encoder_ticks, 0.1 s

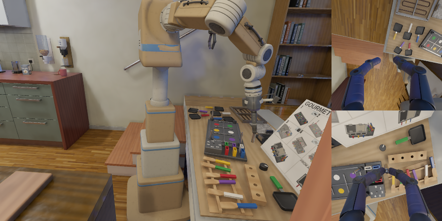R joints 80 79 -111 100 -52 -17 -126, 314 -536 194, 17 -12 -98, -58 -82 0, 4, tips 0 -11 145, 0 10 146. L joints 132 19 -132 75 -77 44 -134, 453 280 501, 0 0 -100, 0 -100 0, 28, tips 0 23 146, 0 -22 146. Torso joints 751. Base. Camera -174 -1106 515, 18 92 -35, 98 -19 3
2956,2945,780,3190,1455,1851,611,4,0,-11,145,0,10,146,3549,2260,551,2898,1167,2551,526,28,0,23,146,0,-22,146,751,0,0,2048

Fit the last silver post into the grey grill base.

2992,2857,745,3229,1436,1822,677,0,0,11,132,0,-22,126,3549,2260,551,2898,1167,2551,526,29,0,23,146,0,-23,147,751,0,0,2048
